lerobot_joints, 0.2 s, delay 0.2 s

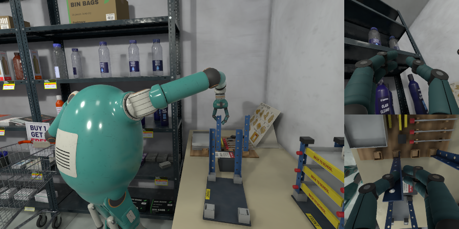R joints 109 65 -106 68 113 -78 81, 572 -360 229, 3 -4 -100, 49 -87 4, 5, tips 0 -11 145, 12 11 147, -12 11 147. L joints -14 47 -21 128 36 62 51, 287 250 321, 50 -26 83, -5 -96 -27, 15, tips 0 17 145, 12 -15 146, -12 -15 146. Torso joints 478. Base. Camera -545 -814 539, 78 59 -21, 59 -80 -3
{"right_j1.pos": 108.7, "right_j2.pos": 64.8, "right_j3.pos": -106.1, "right_j4.pos": 68.1, "right_j5.pos": 113.0, "right_j6.pos": -77.6, "right_j7.pos": 80.7, "right_grip.pos": 4, "right_thumb_x.pos": 0.0, "right_thumb_y.pos": -11.5, "right_thumb_z.pos": 145.4, "right_index_x.pos": 11.5, "right_index_y.pos": 11.0, "right_index_z.pos": 146.7, "right_middle_x.pos": -11.5, "right_middle_y.pos": 10.5, "right_middle_z.pos": 146.6, "left_j1.pos": -14.3, "left_j2.pos": 47.5, "left_j3.pos": -21.2, "left_j4.pos": 128.2, "left_j5.pos": 36.1, "left_j6.pos": 62.4, "left_j7.pos": 51.1, "left_grip.pos": 12, "left_thumb_x.pos": 0.0, "left_thumb_y.pos": 16.8, "left_thumb_z.pos": 145.2, "left_index_x.pos": 11.5, "left_index_y.pos": -15.5, "left_index_z.pos": 146.3, "left_middle_x.pos": -11.5, "left_middle_y.pos": -15.5, "left_middle_z.pos": 146.3, "t1.pos": 478.1, "forward.pos": 0.0, "left.pos": 0.0, "turn_left.pos": 0.0}

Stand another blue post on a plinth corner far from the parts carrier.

{"right_j1.pos": 108.7, "right_j2.pos": 64.8, "right_j3.pos": -106.1, "right_j4.pos": 68.0, "right_j5.pos": 113.0, "right_j6.pos": -77.6, "right_j7.pos": 80.7, "right_grip.pos": 0, "right_thumb_x.pos": 0.0, "right_thumb_y.pos": 4.6, "right_thumb_z.pos": 138.4, "right_index_x.pos": 11.5, "right_index_y.pos": -2.3, "right_index_z.pos": 141.6, "right_middle_x.pos": -11.5, "right_middle_y.pos": -2.5, "right_middle_z.pos": 141.6, "left_j1.pos": -14.3, "left_j2.pos": 47.4, "left_j3.pos": -21.2, "left_j4.pos": 128.2, "left_j5.pos": 36.0, "left_j6.pos": 62.4, "left_j7.pos": 51.1, "left_grip.pos": 12, "left_thumb_x.pos": 0.0, "left_thumb_y.pos": 16.7, "left_thumb_z.pos": 145.2, "left_index_x.pos": 11.5, "left_index_y.pos": -15.8, "left_index_z.pos": 146.4, "left_middle_x.pos": -11.5, "left_middle_y.pos": -15.8, "left_middle_z.pos": 146.4, "t1.pos": 478.2, "forward.pos": 0.0, "left.pos": 0.1, "turn_left.pos": 0.0}
